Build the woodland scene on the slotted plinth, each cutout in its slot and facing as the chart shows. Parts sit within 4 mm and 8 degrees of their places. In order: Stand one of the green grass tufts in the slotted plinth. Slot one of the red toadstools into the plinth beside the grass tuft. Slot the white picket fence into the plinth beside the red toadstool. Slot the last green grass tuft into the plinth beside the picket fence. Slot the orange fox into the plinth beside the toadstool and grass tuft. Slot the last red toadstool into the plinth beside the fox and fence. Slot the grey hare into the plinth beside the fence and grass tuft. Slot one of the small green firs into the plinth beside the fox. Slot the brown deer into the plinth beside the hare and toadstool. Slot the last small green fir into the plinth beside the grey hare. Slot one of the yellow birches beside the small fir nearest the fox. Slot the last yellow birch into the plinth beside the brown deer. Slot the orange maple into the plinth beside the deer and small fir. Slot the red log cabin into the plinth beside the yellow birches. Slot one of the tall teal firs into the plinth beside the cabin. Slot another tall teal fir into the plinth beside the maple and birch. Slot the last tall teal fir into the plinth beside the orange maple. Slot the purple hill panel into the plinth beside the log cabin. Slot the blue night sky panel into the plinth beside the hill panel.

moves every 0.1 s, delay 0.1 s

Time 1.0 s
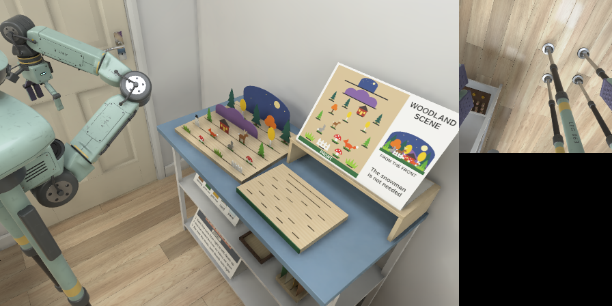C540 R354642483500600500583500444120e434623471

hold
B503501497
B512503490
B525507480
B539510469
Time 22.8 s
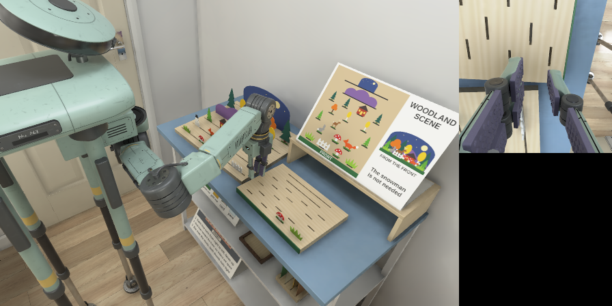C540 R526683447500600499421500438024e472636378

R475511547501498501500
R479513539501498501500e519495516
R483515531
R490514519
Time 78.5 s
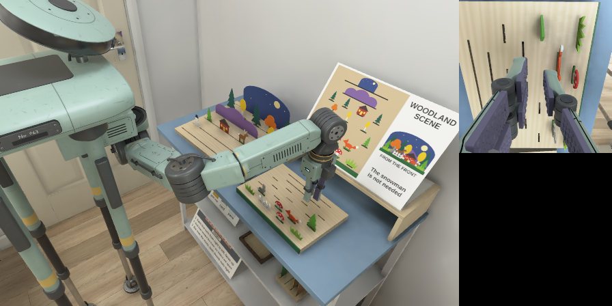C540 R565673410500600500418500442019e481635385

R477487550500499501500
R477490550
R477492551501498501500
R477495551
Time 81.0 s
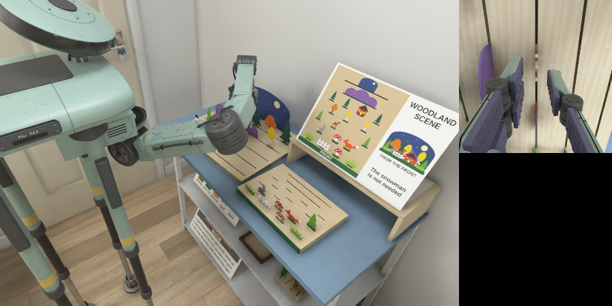C540 R523680509500600500423500436024e505627420

R499512500500499501500
R499520500
R499525500500500500500
R499527500
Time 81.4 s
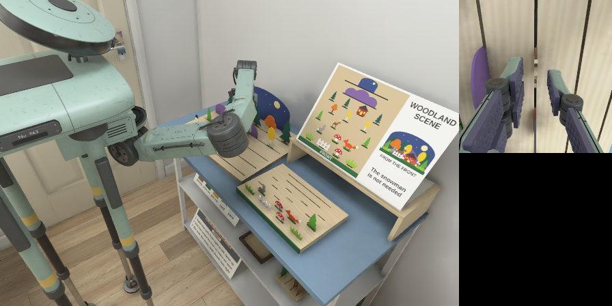C540 R522688509499600500424500435024e506631420

R500524500
R500518500
R500510500
hold
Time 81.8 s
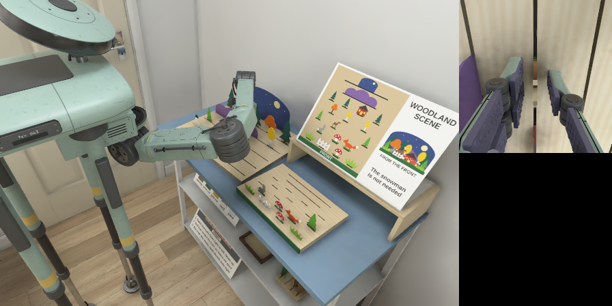C540 R522695509500600500423500436024e507634420

hold
R500500500500500500476
hold
hold
hold
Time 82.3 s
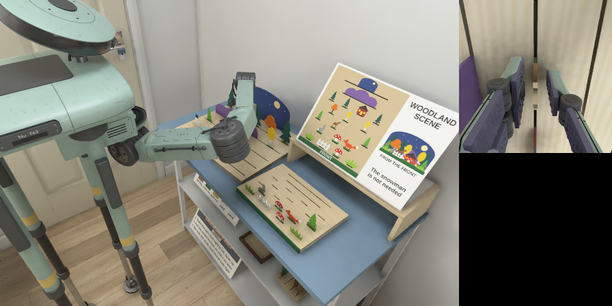C540 R522696509500600500423500436019e507634419

hold
hold
hold
hold
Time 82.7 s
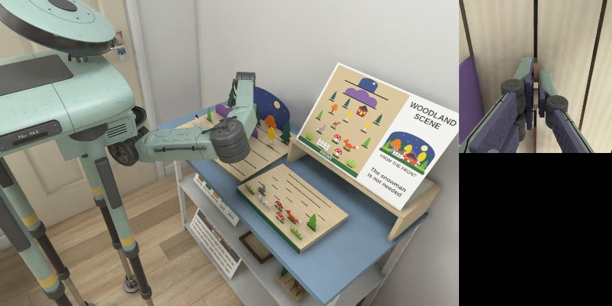C540 R522696509500600500423500436002e507634419

R500498500
R500491500
R500483500
R500477500
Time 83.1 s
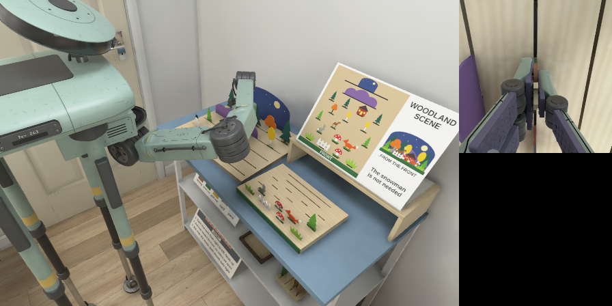C540 R522694509500600500423500436002e507634420

R500476500
R500484500
hold
hold
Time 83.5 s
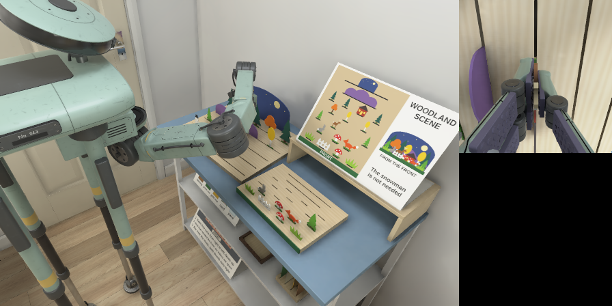C540 R522686509500600500423500436002e505630420

hold
R503498491
R507495480
R512491466
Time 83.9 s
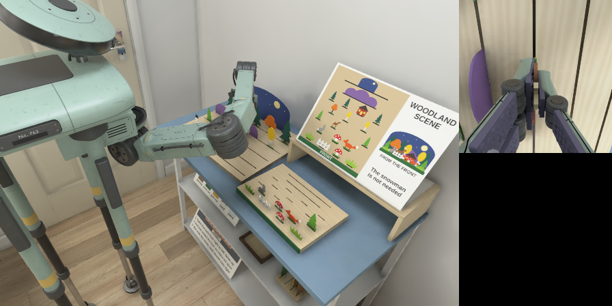C540 R523685505500600500423500436002e504630417

R516489456500501500500
R518490450500502500500
R519493447499502500500
R519495447499502500500
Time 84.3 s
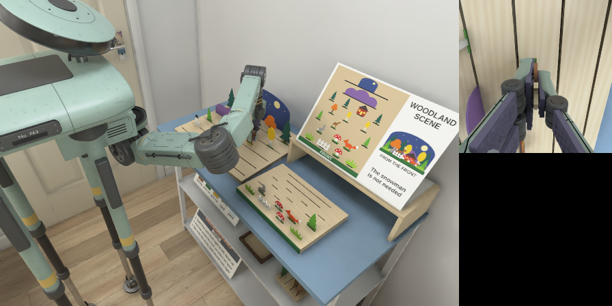C540 R530681485500600501422501437002e496631402

R519497447499502500500
R519498447500503500500
R519500446499503500500
R519501447499502500500
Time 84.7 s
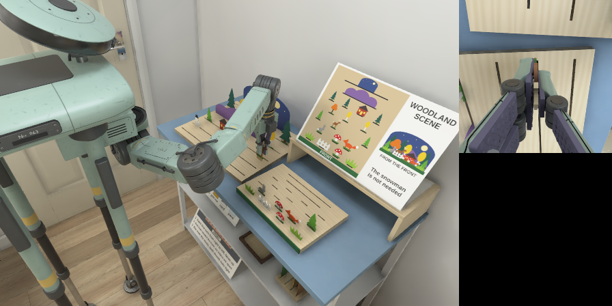C540 R537680465500600501420501440002e489634392

R520503447499502500500
R519506448500502500500e481507481
R518509450500502500500
R515512457
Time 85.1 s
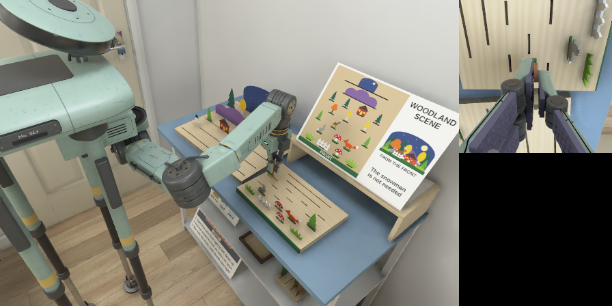C540 R545682441499600501418500442002e479638381

R512514467
R507514481
R503513491
R500508498
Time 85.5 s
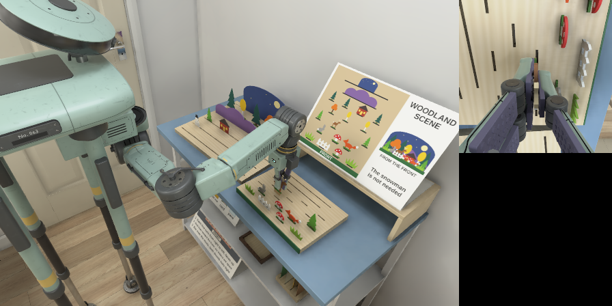C540 R548687431499600501418500443002e476641379

R500503501
hold
hold
R500503499
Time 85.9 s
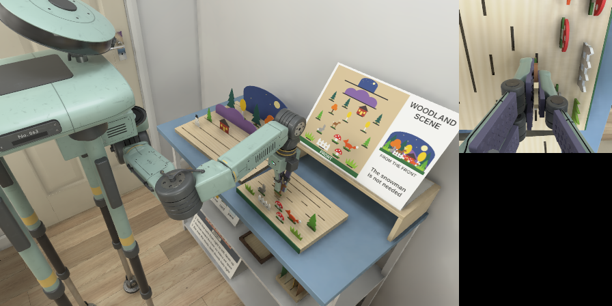C540 R548689431500600501418500443002e476642378

R499506498
R499508499
R500506500
R500504500
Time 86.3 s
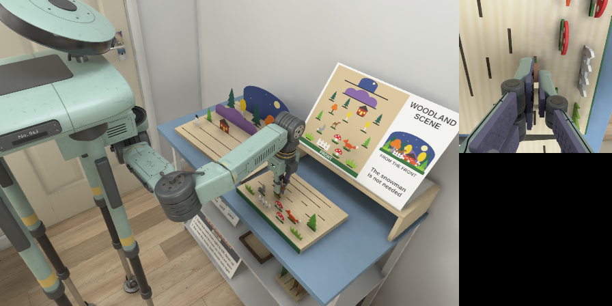C540 R548691431500600501418500443002e476644378

hold
R500500500
hold
R500500500
R500503500
R500507500
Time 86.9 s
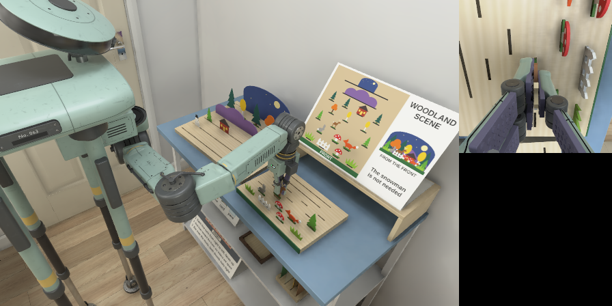C540 R548692430500600501418500443002e476644378

R500506500
R500503500500500500510
R500501500500500500507
hold
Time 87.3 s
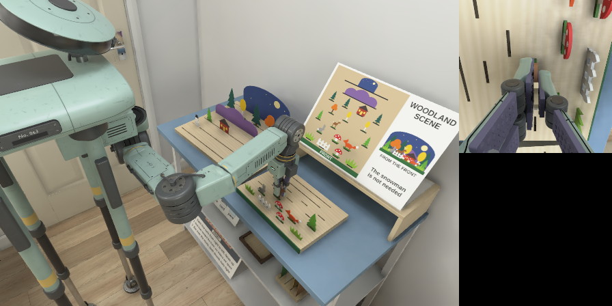C540 R548694431500600501418500443006e476645378

hold
R500498500
R500489500
R500478500
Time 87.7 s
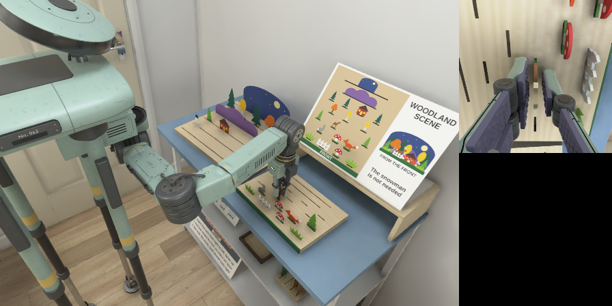C540 R548694431500600501418500443013e476645378

R500467500
R499461502
R493465513
R486471526
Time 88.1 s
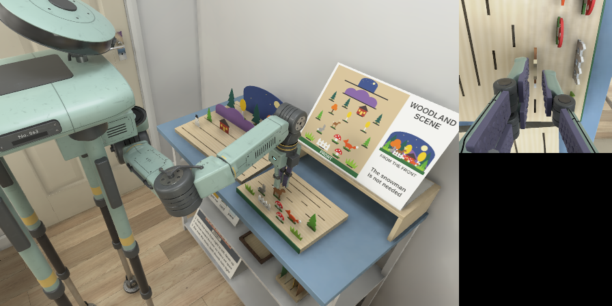C540 R548679431500600501418500443013e476637380

R480479538
R476481546499500500511
R474485549500499500500
R473487550
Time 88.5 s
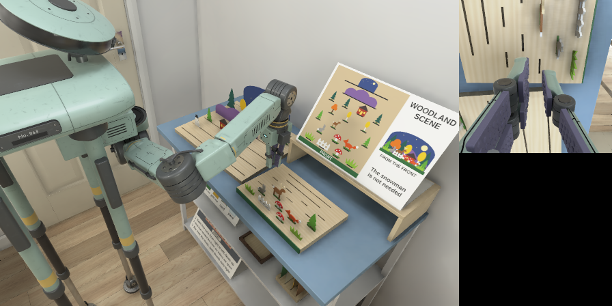C540 R539670448500600500418500442015e479630385

R473490550500499501500
R473493552500498501500e514483523
R472495553e516487524
R472497551501499500500e524500526
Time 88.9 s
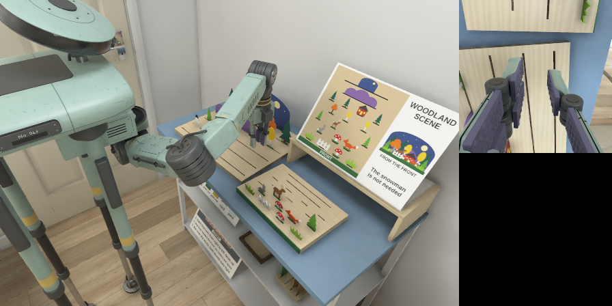C540 R530667467500600500419500441024e484625392

R472498552501499500500e526502529
R474500551501498500500
R472500552
R472502551500499500500e522496540
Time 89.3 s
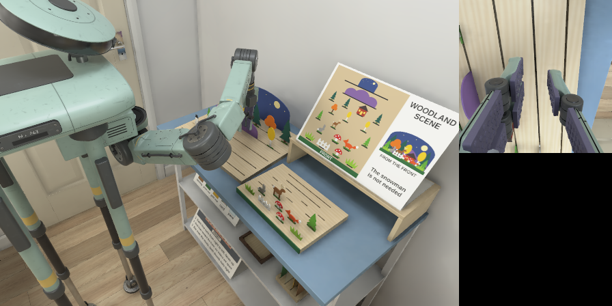C540 R517666491500600500421500439024e495622407

R473504551500499501500e525504544
R473505553501498501500e522502546
R473506551e520505548
R473507550501499500500e519509550
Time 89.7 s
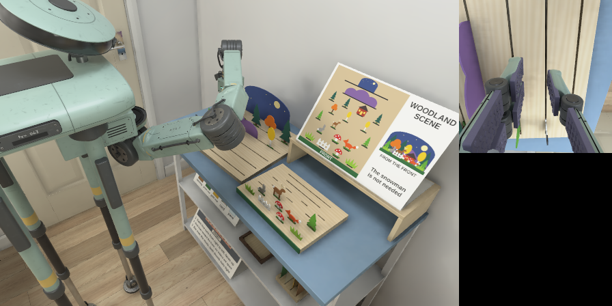C540 R508667510500600500422499438024e503622422

R473511551501499500500e514507552
R474514550
R474515548501499499500
R476517546e505509549
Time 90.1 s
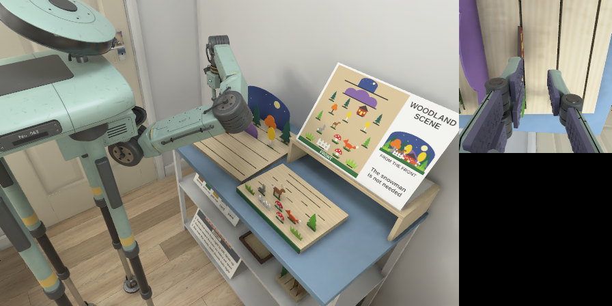C540 R497671532499600500422499437024e509624443

R479518540501499500500e507520545
R484518531e504518535
R490515519
R495512510
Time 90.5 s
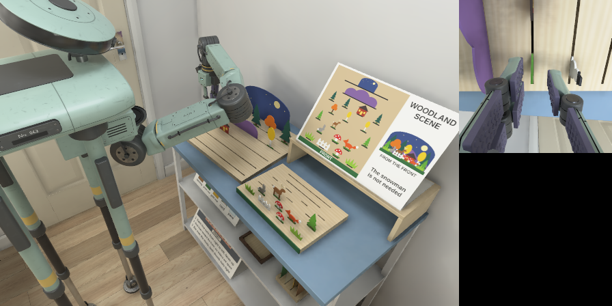C540 R488679548500600499423499436024e511629462

R499506504
R500502501
hold
hold
R500510500
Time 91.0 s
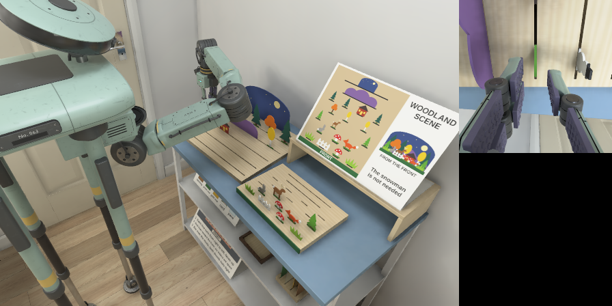C540 R486682551500600500423500436024e511631465

R499520501
R499527501
R499528500
R500522500
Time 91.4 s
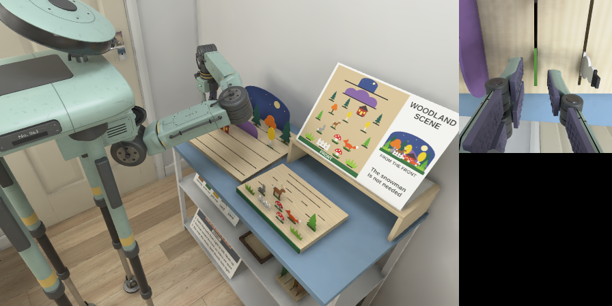C540 R486690551500600500423500436024e513635465

R500514500
R500506500
hold
hold
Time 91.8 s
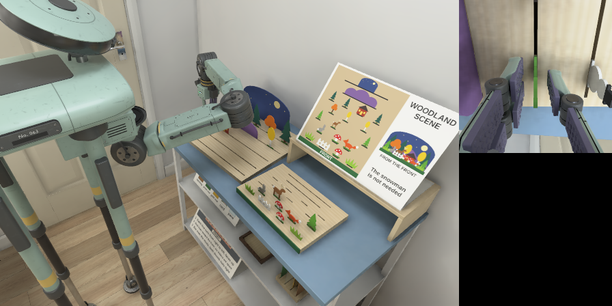C540 R486695551500600500423500436024e513637465

R500500500500499500476
hold
R500500500500500500500
hold
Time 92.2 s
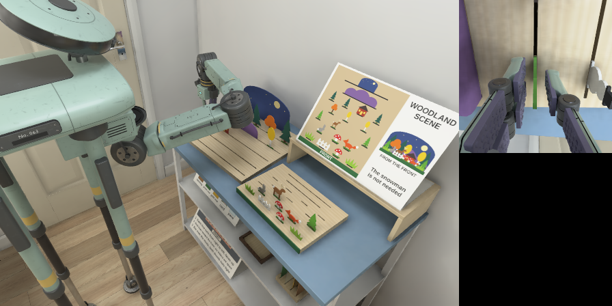C540 R486695551500600500424500435016e513637465

hold
hold
hold
hold
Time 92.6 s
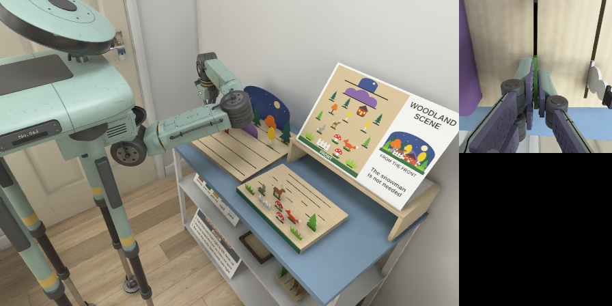C540 R486695551500600500424500436002e513637465

R500498500
R500491500
R500483500
R500477500
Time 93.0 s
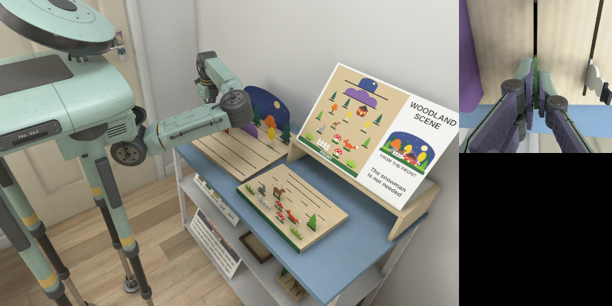C540 R486693551500600500424500436002e513636465

R500477500
R500484500
hold
hold
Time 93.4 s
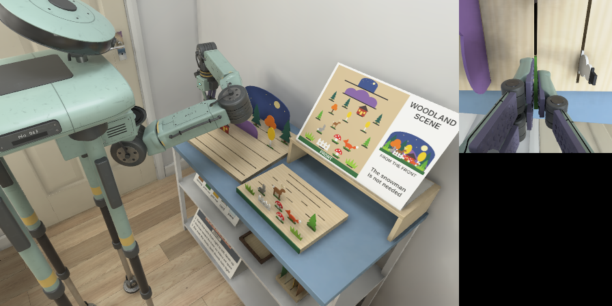C540 R486685551500600500424500436002e512632465

hold
R503493494
R507485486
R514480474
R520480463500501500500
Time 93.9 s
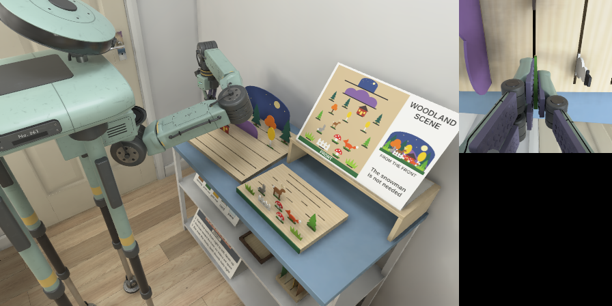C540 R488681547500600501424500436002e512630458

R523482455
R524484452499501500500
R525488450
R525491450499502500500
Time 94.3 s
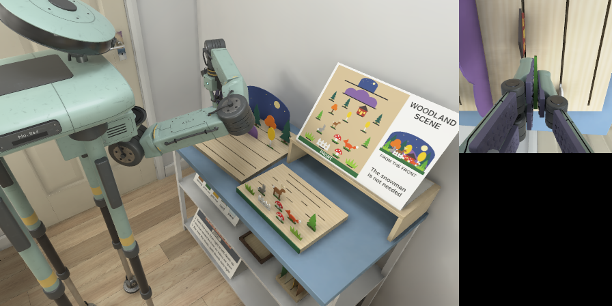C540 R497674528500600501423501437002e511630437

R526494449
R526496448499502501500
R526499448e483504451
R526500449499502500500e477496452
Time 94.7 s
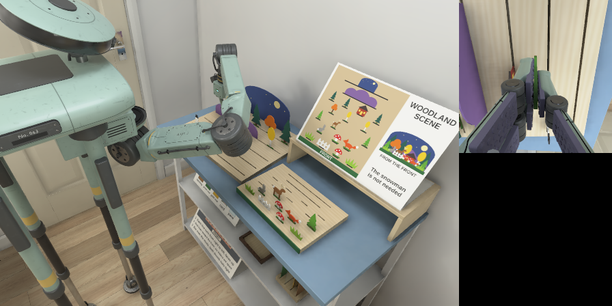C540 R506671510500600501421501438002e507633421

R526502449e477501455
R526503449499502500500e474500456
R526506450e472498461
R526507449499502500500e474503465
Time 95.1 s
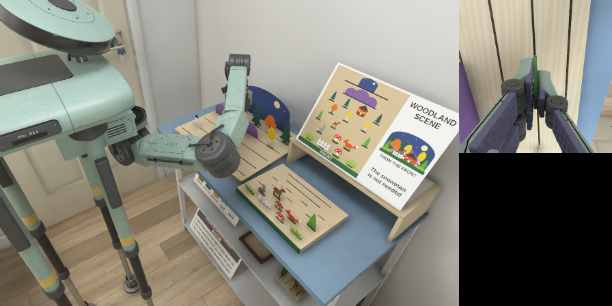C540 R518672485500600501420500440002e494633398

R525510450e477510468
R526514450e473502470
R525517452500501500500e474501475
R523519455
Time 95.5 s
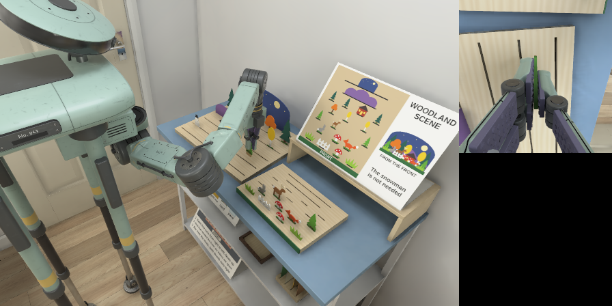C540 R527676467499600501419500442002e486635389

R520520462500501499500
R515519471
R509517482
R503514493
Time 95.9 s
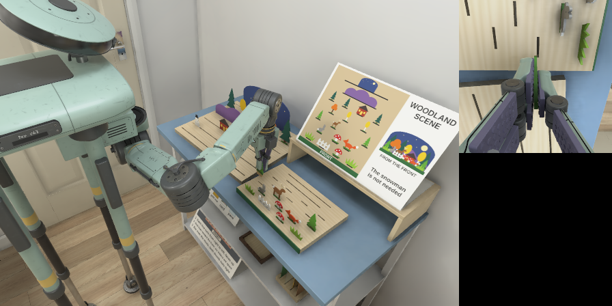C540 R535685449500600501418500443002e478641380

R501507499
R500502500
hold
hold
R499504500
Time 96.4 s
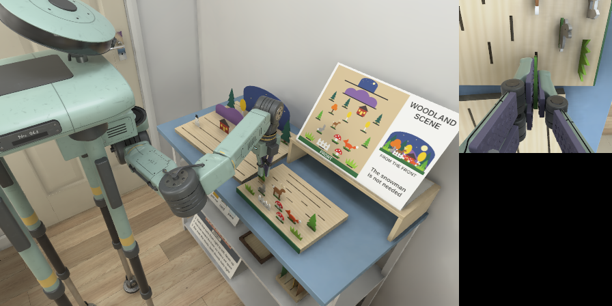C540 R536688448500600500418500443002e478642380

R499507500
R500508499
R500506500
hold
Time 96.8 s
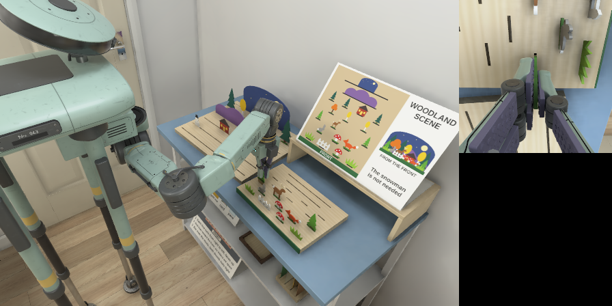C540 R536690448500600500418500443002e478643380

R500501500
hold
hold
R500504500
R500508500
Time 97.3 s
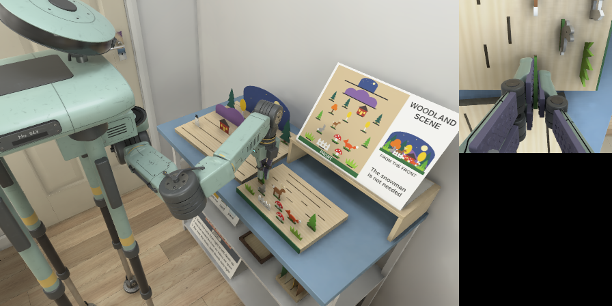C540 R536691448500600501418500443002e478644379

R500507500
R500503500500500500510
R500501500500500500507
hold
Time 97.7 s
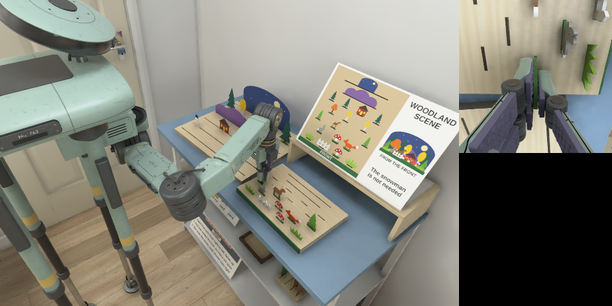C540 R536693448500600501418500443003e478645379

hold
R500498500
R500491500
R500481500
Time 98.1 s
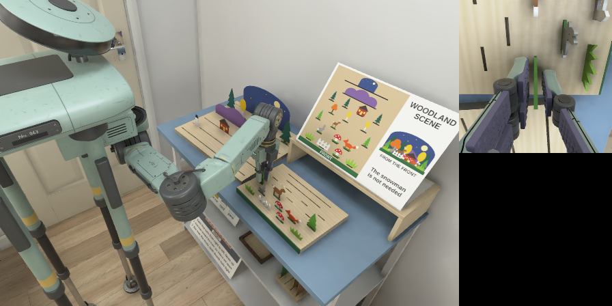C540 R536693448500600501418500443013e478644379

R500470500
R501463503
R503465513
R506470526500500500511
